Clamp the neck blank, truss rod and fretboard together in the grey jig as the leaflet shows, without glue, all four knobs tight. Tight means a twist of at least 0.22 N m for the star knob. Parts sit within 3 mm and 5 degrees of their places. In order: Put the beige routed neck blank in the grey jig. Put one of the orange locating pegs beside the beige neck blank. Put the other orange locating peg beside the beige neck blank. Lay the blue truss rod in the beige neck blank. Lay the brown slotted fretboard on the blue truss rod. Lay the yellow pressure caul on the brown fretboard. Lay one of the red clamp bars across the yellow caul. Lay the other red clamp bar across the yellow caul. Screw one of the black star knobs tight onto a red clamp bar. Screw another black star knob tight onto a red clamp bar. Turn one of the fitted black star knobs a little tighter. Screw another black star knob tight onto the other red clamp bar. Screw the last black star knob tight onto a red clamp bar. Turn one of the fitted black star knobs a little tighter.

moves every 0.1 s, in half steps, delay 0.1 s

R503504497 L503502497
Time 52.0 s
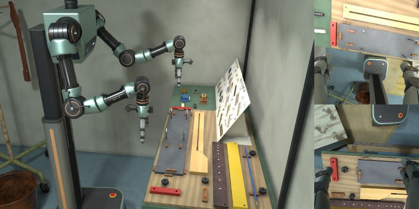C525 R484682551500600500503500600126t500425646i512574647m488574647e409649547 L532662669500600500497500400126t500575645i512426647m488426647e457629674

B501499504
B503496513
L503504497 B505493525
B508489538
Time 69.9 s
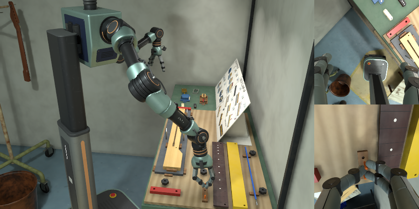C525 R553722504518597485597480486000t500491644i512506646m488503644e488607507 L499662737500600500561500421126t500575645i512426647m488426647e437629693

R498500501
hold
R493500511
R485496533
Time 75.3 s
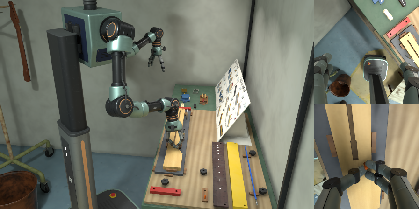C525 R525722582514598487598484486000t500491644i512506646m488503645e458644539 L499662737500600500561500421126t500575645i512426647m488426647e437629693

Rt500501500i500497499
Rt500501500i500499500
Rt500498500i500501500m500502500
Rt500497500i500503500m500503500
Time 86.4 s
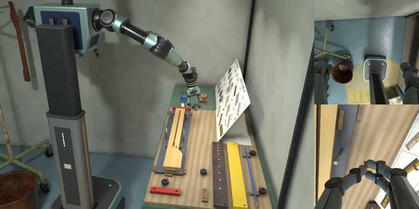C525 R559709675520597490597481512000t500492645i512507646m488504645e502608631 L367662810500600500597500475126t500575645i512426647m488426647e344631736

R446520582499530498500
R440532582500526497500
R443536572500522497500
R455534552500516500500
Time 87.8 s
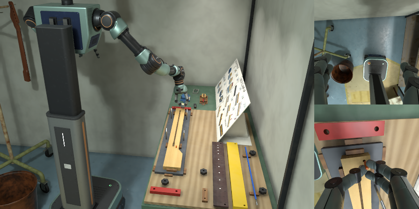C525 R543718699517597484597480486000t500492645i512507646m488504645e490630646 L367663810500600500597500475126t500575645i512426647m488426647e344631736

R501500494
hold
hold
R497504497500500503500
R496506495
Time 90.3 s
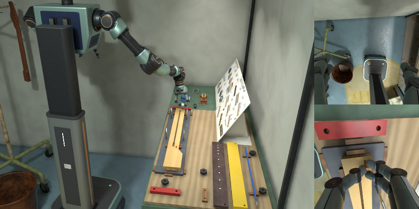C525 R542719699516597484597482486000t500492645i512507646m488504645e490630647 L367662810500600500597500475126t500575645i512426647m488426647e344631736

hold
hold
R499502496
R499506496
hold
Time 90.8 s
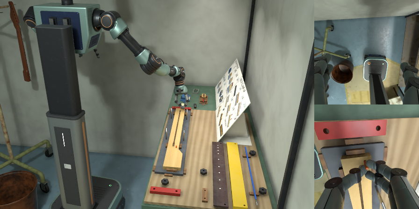C525 R542720699516597484597482486000t500492645i512507646m488504645e490630647 L367662810500600500597500475126t500575645i512426647m488426647e344631736

hold
hold
R499506496
R499510496
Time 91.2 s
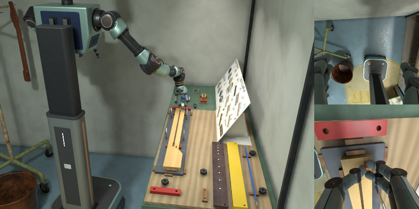C525 R542721699516597484597482486000t500492645i512507646m488504645e489631647 L367662810500600500597500475126t500575645i512426647m488426647e344631736

hold
R500502497
hold
hold
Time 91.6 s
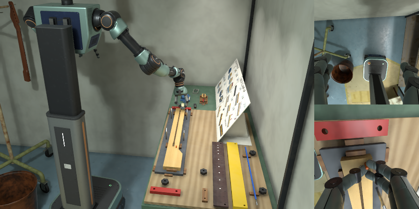C525 R542721699516597484597482486000t500493645i512507646m488504645e489631648 L367662810500600500597500475126t500575645i512426647m488426647e344631736

Rt500502499i500496498
Rt500499500i500499500
R499502496500500500500t500498500i500501500m500502500
Rt500497500i500503500m500503500
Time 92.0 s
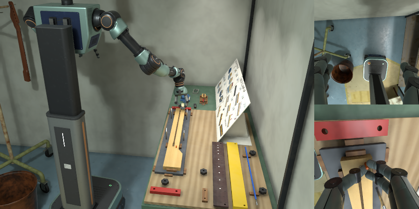C525 R542721699516597484597482486000t500492645i512508647m488504645e489631648 L367662810500600500597500475126t500575645i512426647m488426647e344631736

Rt500496500i500504499m500505500
Rt500492501i500506500m500507501
Rt500491501m500507501
Rt500491501i500503500m500506501
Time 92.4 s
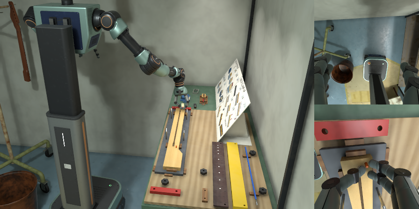C525 R542721699516597484597482486007t500488644i512514647m488511645e489631648 L367662810500600500597500475126t500575645i512426647m488426647e344631736

Rt500491501m500504501
hold
R499496496t500493502
R499486496501500502500
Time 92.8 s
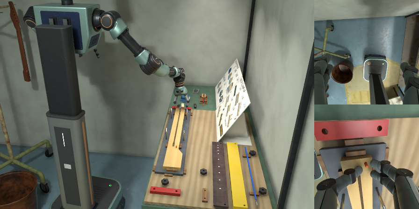C525 R542721699516597484597482486014t500483644i512515646m488514646e489631648 L367662810500600500597500475126t500575645i512426647m488426647e344631736

R501478494504500505500t500497502
R501478494509500508500t500503500
R502480493513500513500t500505499
R502480493518500516500
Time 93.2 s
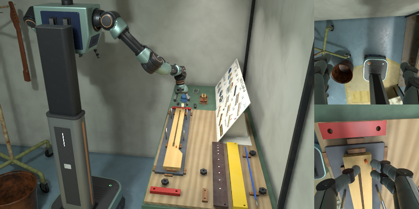C525 R542717699511599488598487485017t500480646i512515646m488514646e492628645 L367662810500600500597500475126t500575645i512426647m488426647e344631736

R502480493518500516500
R501484494516500513500
R501490494509500508500t500501500
R501496494
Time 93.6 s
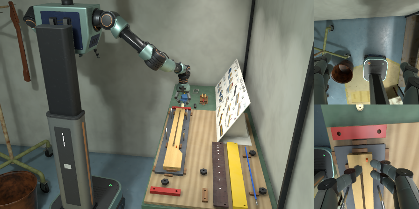C525 R543714699501600500599499485014t500483645i512515646m488514646e497621640 L367662810500600500597500475126t500575645i512426647m488426647e344631736

R499498496501500502500
hold
R499500496
R492496496t500498500i500502500m500502500
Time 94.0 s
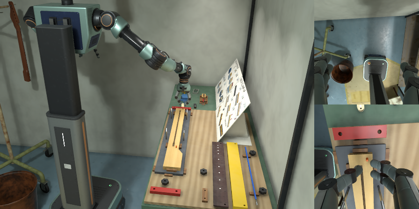C525 R543713699500600500599500485014t500484645i512515646m488514646e497621640 L367662810500600500597500475126t500575645i512426647m488426647e344631736

R476490499
R460480501m500502500
R444470504
R433466506
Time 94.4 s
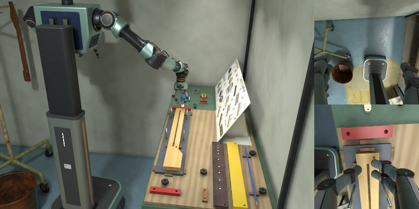C525 R537710700500600500599500485017t500482645i512517646m488516646e497619637 L367662810500600500597500475126t500575645i512426647m488426647e344631736

R427464505
R438468503
R454476501
R473486499
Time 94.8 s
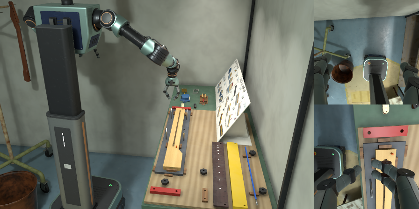C525 R522703702500600500599500485018t500482645i512517646m488517646e500611630 L367662810500600500597500475126t500575645i512426647m488426647e344631736

R489492496
hold
hold
hold
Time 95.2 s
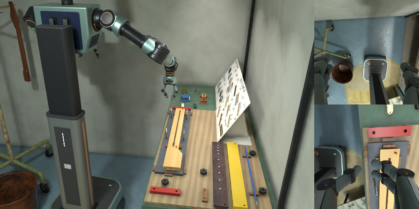C525 R520702703500600500599500485018t500482645i512517646m488517646e501610630 L367662810500600500597500475126t500575645i512426647m488426647e344631736

B499498500
B494494498
B487486496
B479479494
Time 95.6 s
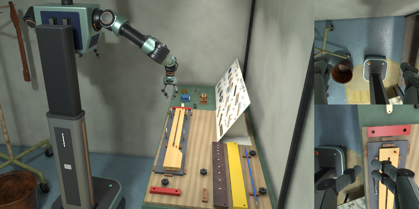C525 R521702700500600500599500485018t500482645i512517646m488517646e502610627 L368663808501600500597499474126t500575645i512426647m488426647e346631733

R508504488 B471471491
B466466490
R511508494 B463460489
L507504502 B459455489
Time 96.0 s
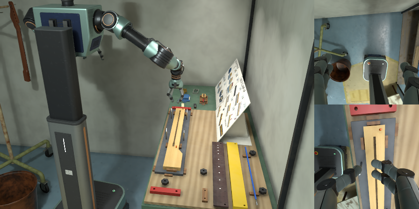C525 R533702677500600500598500481018t500482645i512517646m488517646e511612607 L383662789500600500596500471126t500575645i512426647m488426647e360630717

B456452488
B454451487
B452450486
B450450487
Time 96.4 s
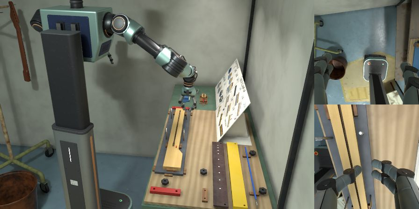C525 R550702647500600500597500478018t500482645i512517646m488517646e523613578 L405662765500600500595500468126t500575645i512426647m488426647e376630694

R495500504 B452451486
B454452486
B458456487
B462460489
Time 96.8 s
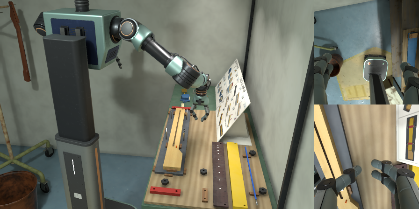C525 R563702616500600500597500474018t500482645i512517646m488517646e534614549 L423662740500600500593500464126t500575645i512426647m488426647e392629671

B466464490
B472470491
B479477494
B485484495
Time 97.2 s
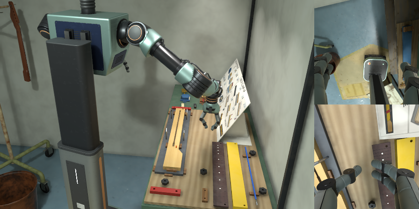C525 R572702596500600500596501472018t500482645i512517646m488517646e541614529 L435662723500600500592500462126t500575645i512426647m488426647e402629655

B491491497
hold
hold
hold
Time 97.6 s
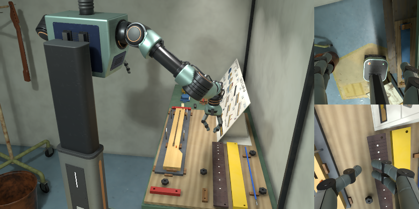C525 R573702592500600500596500471018t500482645i512517646m488517646e542615526 L436662720500600500592500461126t500575645i512426647m488426647e404629652

hold
hold
hold
hold
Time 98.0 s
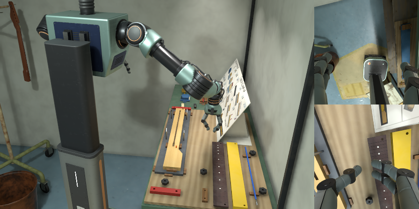C525 R572702593500600500596500471018t500482645i512517646m488517646e542615526 L435662721500600500592500461126t500575645i512426647m488426647e404629653

hold
hold
hold
hold
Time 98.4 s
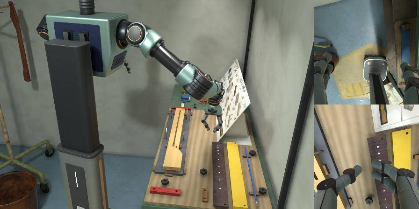C525 R573702593500600500596500471018t500482645i512517646m488517646e542615526 L436662721500600500592500461126t500575645i512426647m488426647e404629652

R503514500e502506499 L503512500e501508502
R503530500e502522499 L503528500e501526502
R503546500e502538499 L503544500e500540500
R503554500e498546501 L503552500e499546498
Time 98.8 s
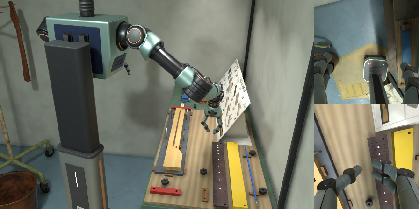C525 R572707593500600500596500471018t500482645i512517646m488517646e541620526 L436667720500600500592500461126t500575645i512426647m488426647e404634652

R503556500e496550501 L503554500e499544498
R501550502e498544501 L503550500e500542500
R501538502e507532497 L502538499e501540502
R503520500e512512496 L502518499e503526503
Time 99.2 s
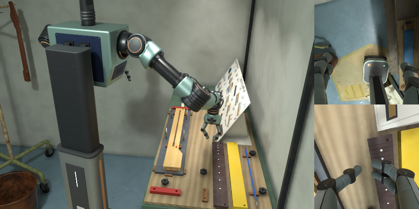C525 R572717593500600500596500471018t500482645i512517646m488517646e541630526 L436677720500600500592500461126t500575645i512426647m488426647e403643652

hold
hold
hold
hold
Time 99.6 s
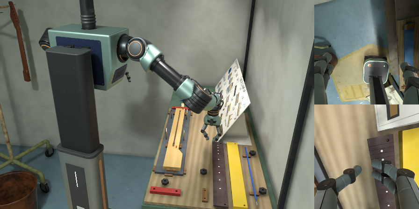C525 R573717593500600500596500471018t500482645i512517646m488517646e542630526 L436677720500600500592500461126t500575645i512426647m488426647e404645652

R519506485
R539508466500498500500
R563508447
R577510433500496500500
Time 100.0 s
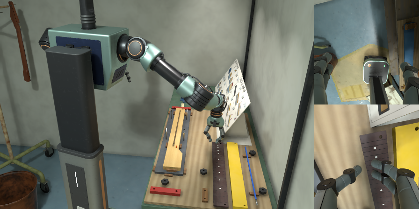C525 R578718588500600500596500472018t500482645i512517646m488517646e543627525 L436678720500600500592500461126t500575645i512426647m488426647e404645652

R583510425500494497500 L503502500
R584510422500494497500
R581510422499494498500
R579512416497494497500
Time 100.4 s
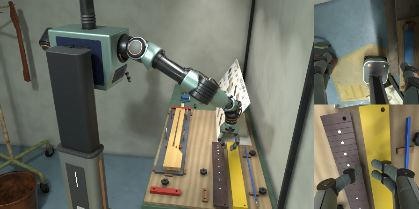C525 R595719572501600500597499475018t500482645i512517646m488517646e547619524 L436678720500600500592500461126t500575645i512426647m488426647e404645652

R568512409499492496500
R557512402499492496500
R546510398499492496500
R535510397497492497500
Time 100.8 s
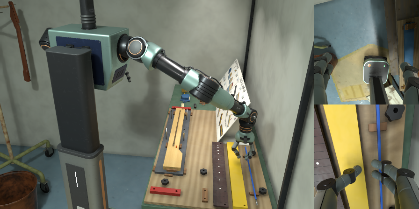C525 R609721550504600500598496481018t500482645i512517646m488517646e548618524 L436678720500600500592500461126t500575645i512426647m488426647e404645652

R523508417499494498500
R515508439499496498500
R510506468
hold
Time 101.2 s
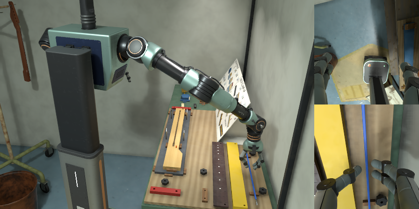C525 R612722536505600499599495485018t500482645i512517646m488517646e547617523 L436678720500600500592500461126t500575645i512426647m488426647e403645652

hold
hold
hold
hold
R504508502
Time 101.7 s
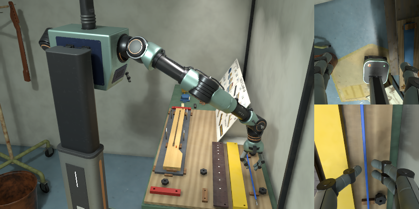C525 R612722536505600499599495485018t500482645i512517646m488517646e547618523 L436678720500600500592500461126t500575645i512426647m488426647e404645652

R505510503
R504508505
hold
hold
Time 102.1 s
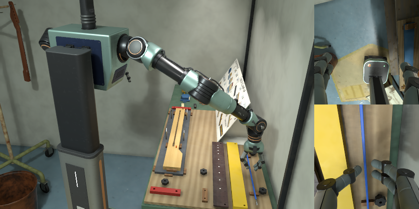C525 R613722537505600499599495485018t500482645i512517646m488517646e547619524 L436678720500600500592500461126t500575645i512426647m488426647e404645652

R502520499
R502534499500498500500
R501538502
R504530502
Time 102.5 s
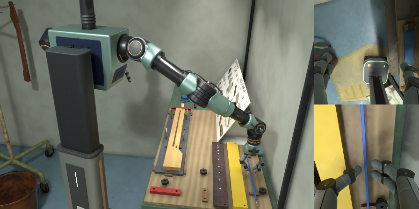C525 R613726536505600499599495485018t500482645i512517646m488517646e546623525 L436678720500600500592500461126t500575645i512426647m488426647e404645652

R501520502
hold
hold
R503502497
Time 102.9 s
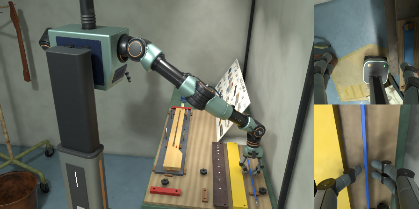C525 R612729537505600499599495485018t500482645i512517646m488517646e545627528 L436678720500600500592500461126t500575645i512426647m488426647e404645652

R503502497500502500500
hold
hold
Rt500504500i500496500m500496500
Rt500505500i500495500
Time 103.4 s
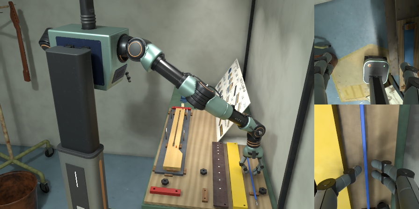C525 R613729536505600499599495485017t500482645i512517646m488517646e545627528 L436678720500600500592500461126t500575645i512426647m488426647e404645652

Rm500495500
Rt500505500i500495500m500495500
Rt500505500i500495500m500495500
Rt500505500i500495500m500495500
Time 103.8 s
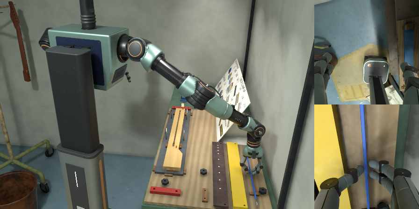C525 R613729536505600499599495485006t500488645i512511647m488511647e545627528 L436678720500600500592500461126t500575645i512426647m488426647e404645652

Rt500499500i500495500m500495500
Rt500505497i500496498m500497498
Rt500514493i500490495m500491495
Rt500523488i500486492m500486492
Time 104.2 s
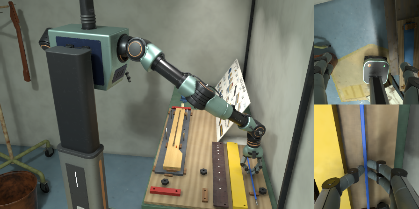C525 R613729536505600499599495485002t500489645i512508647m488508647e545627528 L436678720500600500592500461126t500575645i512426647m488426647e404645652

R503502500t500523488i500484492m500484492
R503492500
R503482500
R503476500
